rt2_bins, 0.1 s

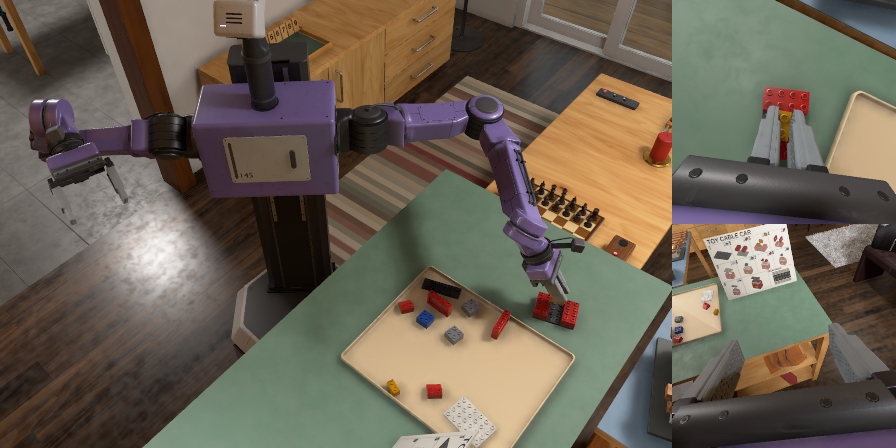R 410 -296 1198, 73 48 -48, 58 -81 7, 94. L 406 682 855, 26 50 -83, 89 -45 0, 14. Camera 1225 213 2033, -67 -4 -74, 0 100 -5

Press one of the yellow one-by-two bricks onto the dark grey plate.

0 128 128 128 128 128 128 0 127 128 127 128 128 128 255
